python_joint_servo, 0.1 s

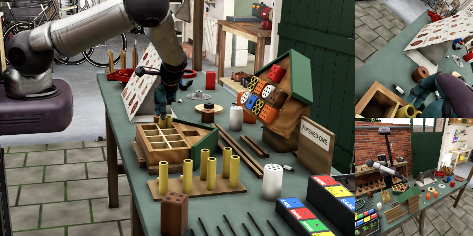R joints 33 67 63 108 -41 28 -51, 447 212 109, 1 1 -100, -1 100 1, 23, tips 15 28 125, 24 66 125, 6 66 125, -10 43 56, -22 41 51. Torso joints 784. Base. Camera 158 -1192 561, 23 92 -31, 97 -23 2
arm.servo_j([0.577, 1.175, 1.106, 1.881, -0.707, 0.491, -0.890])
arm.gripper.move(0.023)
arm.move_thumb(0.015, 0.028, 0.125)
arm.move_index(0.024, 0.066, 0.125)
arm.move_middle(0.006, 0.066, 0.125)
arm.move_ring(-0.010, 0.043, 0.056)
arm.move_little(-0.022, 0.041, 0.051)
torso.move(0.784)
base.move(0.000, 0.000, 0.000)

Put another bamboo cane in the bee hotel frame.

arm.servo_j([0.644, 1.149, 1.158, 1.891, -0.678, 0.547, -0.912])
arm.gripper.move(0.049)
arm.move_thumb(0.015, 0.015, 0.125)
arm.move_index(0.024, 0.079, 0.125)
arm.move_middle(0.006, 0.079, 0.125)
arm.move_ring(-0.010, 0.041, 0.062)
arm.move_little(-0.022, 0.040, 0.054)
